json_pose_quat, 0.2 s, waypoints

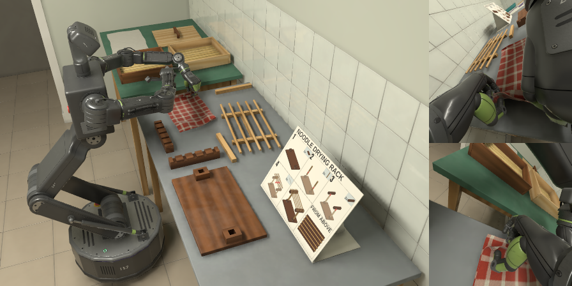R 424 263 13, -1 -3 -100, 20 98 -4, 28, tips 17 18 106, 16 77 107, 7 44 74, -10 40 66, -21 39 60. L 565 242 14, 0 -21 -98, -42 89 -19, 0, tips 18 -39 106, 19 -54 108, 7 -45 63, -10 -43 56, -22 -42 51. Base. Camera 61 -1750 1166, 24 77 -59, 95 -32 -3
{"right": {"position": [0.424, 0.263, 0.013], "rotation": [0.002, -0.099, -0.995, 0.018], "gripper": 0.028, "thumb": [0.017, 0.018, 0.106], "index": [0.016, 0.077, 0.107], "middle": [0.007, 0.044, 0.074], "ring": [-0.010, 0.040, 0.066], "little": [-0.021, 0.039, 0.060]}, "left": {"position": [0.565, 0.242, 0.014], "rotation": [0.022, 0.214, -0.971, 0.102], "gripper": 0.000, "thumb": [0.018, -0.039, 0.106], "index": [0.019, -0.054, 0.108], "middle": [0.007, -0.045, 0.063], "ring": [-0.010, -0.043, 0.056], "little": [-0.022, -0.042, 0.051]}, "base": [0.000, 0.000, 0.000]}

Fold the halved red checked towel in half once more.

{"right": {"position": [0.426, 0.258, 0.007], "thumb": [0.017, 0.017, 0.106], "index": [0.017, 0.077, 0.108], "middle": [0.007, 0.043, 0.074], "ring": [-0.010, 0.040, 0.065]}, "left": {"thumb": [0.019, -0.047, 0.102], "index": [0.020, -0.047, 0.104], "ring": [-0.010, -0.044, 0.056]}}
